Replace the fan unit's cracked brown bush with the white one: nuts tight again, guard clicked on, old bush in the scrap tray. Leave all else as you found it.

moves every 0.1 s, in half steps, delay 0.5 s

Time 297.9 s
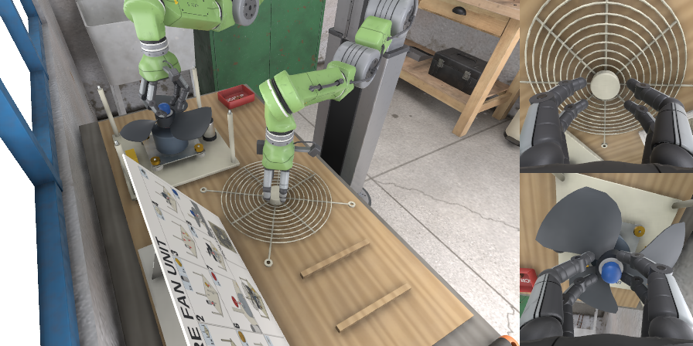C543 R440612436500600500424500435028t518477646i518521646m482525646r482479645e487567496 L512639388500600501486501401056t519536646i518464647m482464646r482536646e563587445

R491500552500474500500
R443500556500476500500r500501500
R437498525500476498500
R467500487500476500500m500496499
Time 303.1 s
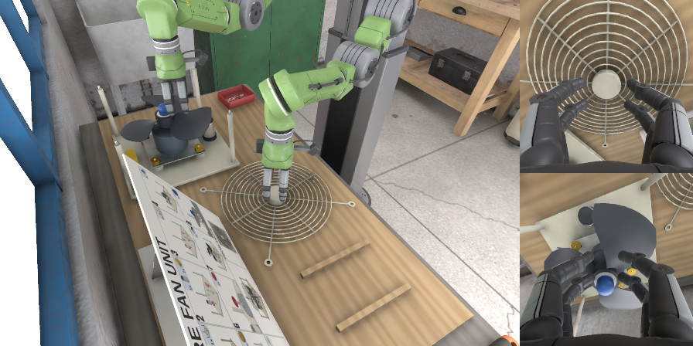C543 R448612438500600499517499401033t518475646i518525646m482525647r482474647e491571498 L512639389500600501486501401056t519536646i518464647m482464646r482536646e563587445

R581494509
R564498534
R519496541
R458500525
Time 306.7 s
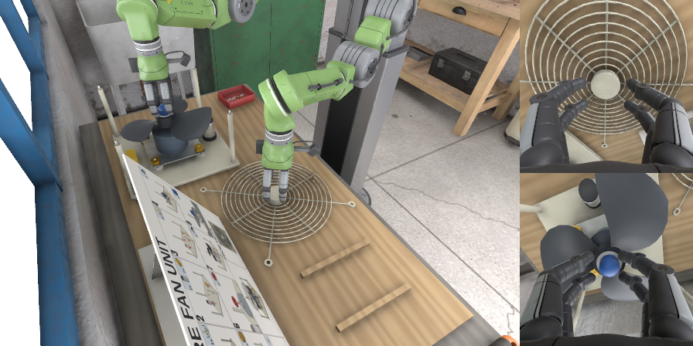C543 R437613436501600501517500401033t518475646i518525646m482526647r482475647e485565496 L511639388500600501486501401056t519536646i518464647m482464646r482536646e563587445

hold
hold
hold
R520496511t500503500i500498500m500497500r500503500
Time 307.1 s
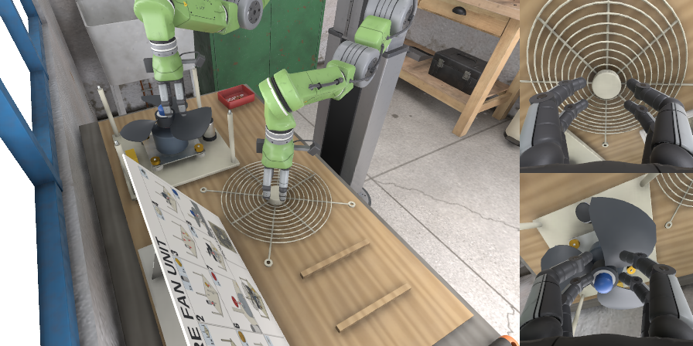C543 R446613436500600500517500401038t518473647i518527646m482527646r482472647e490570497 L512639389500600501486501401056t519536646i518464647m482464646r482536646e563587445

R533496515t500506499i500492499m500491498r500509498
R530500519t500502500i500498500m500498500r500502500
R507498519t500507499i500491498m500490498r500510498
R463500508t500498501i500502501m500503501r500498501
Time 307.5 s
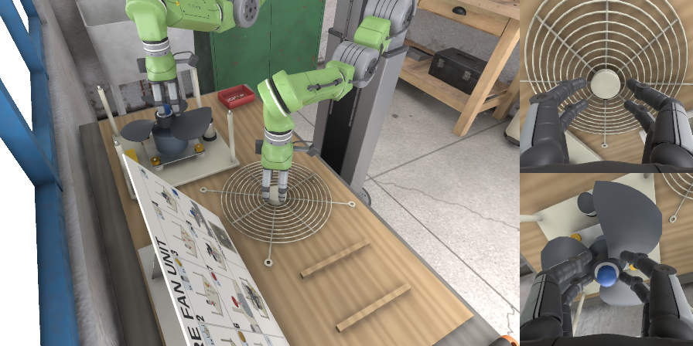C543 R442613437501600500517500401039t518472647i518527646m482528647r482472647e488569497 L511639388500600501486501401056t519536646i518464647m482464646r482536646e563587445

R428500494
R438498478r500495501
R483498468t500499500m500496499
R544498483i500501500
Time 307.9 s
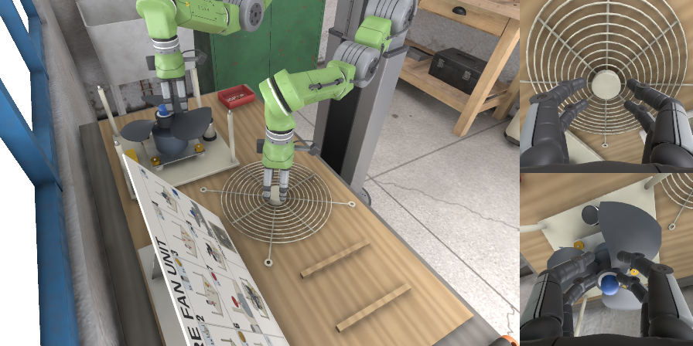C543 R447613439500600500517500401031t518476646i518523646m482523646r482477646e491573499 L512639388500600501486501401056t519536646i518464647m482464646r482536646e563587445

R578496507
R564496532
R519496539r500504499
R460498525
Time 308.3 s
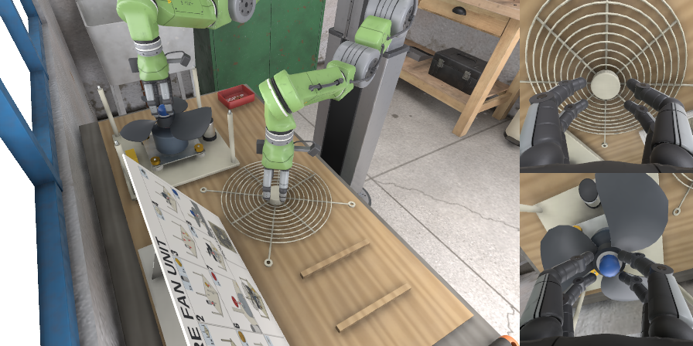C543 R438613437501600500517500401033t518475647i518524647m482527647r482476647e485565496 L512639388500600501486501401056t519536646i518464647m482464646r482536646e563587445

R423500499
R437500476
R484500466m500494499
R546498482
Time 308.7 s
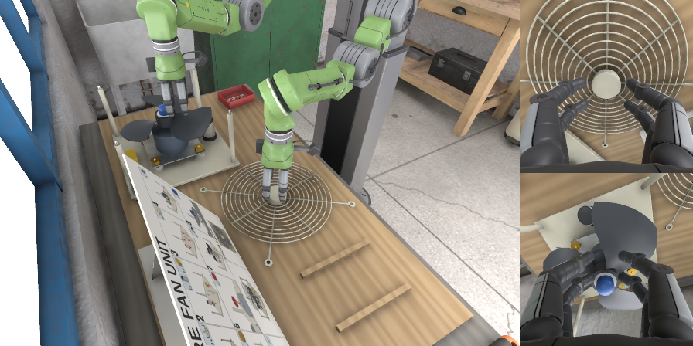C543 R448613438500600499517500401034t518475647i518525647m482526647r482474647e491572498 L512639389500600501486501401056t519536646i518464647m482464646r482536646e563587445

R581494509m500499500
R564496534r500501500
R519496539
R458500525
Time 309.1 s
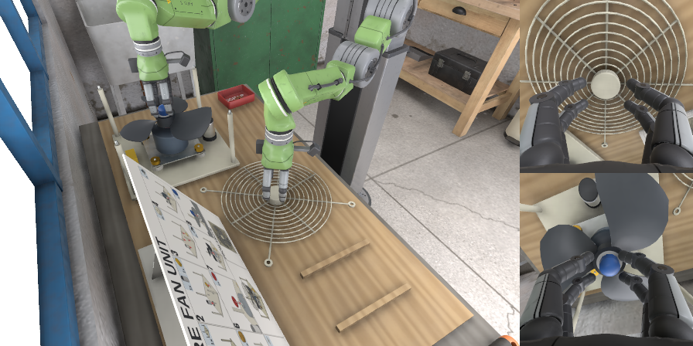C543 R437613436501600501517500401034t518475647i518525647m482526647r482475646e485565496 L511639388500600501486501401056t519536646i518464647m482464646r482536646e563587445

R421500499
R437498474
R484498466m500494499
R548498484
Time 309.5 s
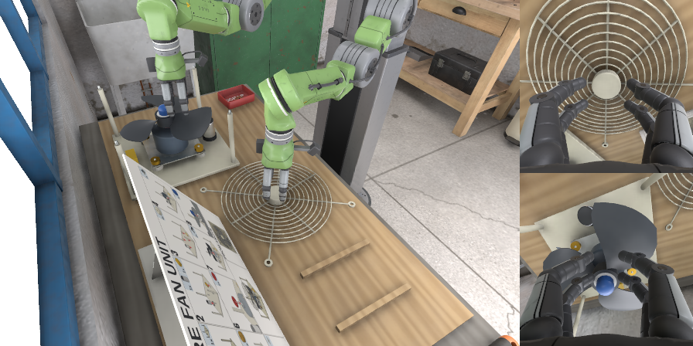C543 R448613438500600499517500401034t518475647i518525647m482525647r482474647e491572498 L512639389500600501486501401056t519536646i518464647m482464646r482536646e563587445

R578494507t500497500i500502500m500502500r500497500
R544496519i500503500
R491496518t500504500i500497500m500496500r500502499
R472500513t500510500i500492500m500493500
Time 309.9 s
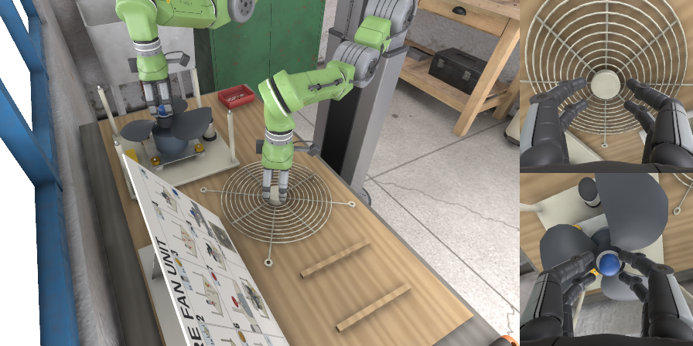C543 R437613436501600501517500401034t518475647i518525647m482526647r482475647e485565496 L511639388500600501486501401056t519536646i518464647m482464646r482536646e563587445

Rt500506500i500495500m500495500r500501500
Rt500508497i500487496m500486495r500516496
R503498504t500517492i500472487m500470486r500533488
Rt500527485i500460475m500457474r500544476
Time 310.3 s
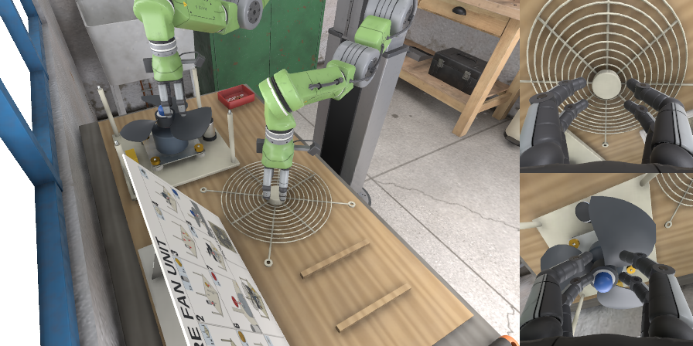C543 R446613436500600500517500401037t518473647i518526647m482527647r482472647e490570497 L512639389500600501486501401056t519536646i518464647m482464646r482536646e563587445

Rt500524486i500467477m500455471r500543473
Rt500515491i500479487m500458475r500539477
Rt500508495i500489494m500465482r500531484
Rt500501498i500497499m500474488r500523490
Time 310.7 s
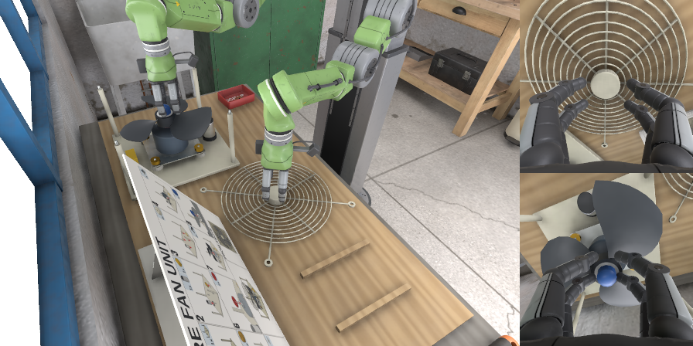C543 R442613437501600500517500401016t518483645i518516645m482521646r482478645e488569497 L511639388500600501486501401056t519536646i518464647m482464646r482536646e563587445

Rt500495501i500506503m500483494r500514495
Rt500489504i500515506m500493498r500504499
Rt500487504i500518506m500497499r500499500
Rt500503499i500497498m500479492r500518493
Rt500521489i500473484m500462479r500535481
